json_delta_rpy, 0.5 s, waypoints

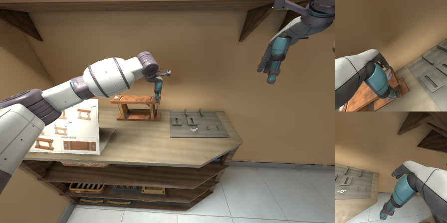R 739 -229 422, 0 0 -100, 98 -17 0, 119, tips 21 -14 152, 30 130 154, 6 130 155. L 844 249 205, 0 0 -100, -99 -17 0, 50, tips 22 -10 153, 21 -107 154, 9 -55 92. Camera 229 22 547, 79 21 -58, 26 -97 0

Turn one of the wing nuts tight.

{"right": {"position": {"x": -1.7, "y": 0.5, "z": 1.2}, "rotation": {"roll": 0.0, "pitch": -0.1, "yaw": 0.0}, "thumb": {"thumb_x": -0.1, "thumb_y": 0.1, "thumb_z": 0.0}}, "left": {"position": {"x": -37.4, "y": 25.7, "z": -0.4}, "rotation": {"roll": -0.1, "pitch": -0.1, "yaw": 9.6}, "thumb": {"thumb_x": -0.1, "thumb_y": 0.0, "thumb_z": 0.0}, "index": {"index_x": 1.1, "index_y": 1.2, "index_z": 0.0}, "middle": {"middle_x": 0.0, "middle_y": 0.6, "middle_z": -0.7}}}
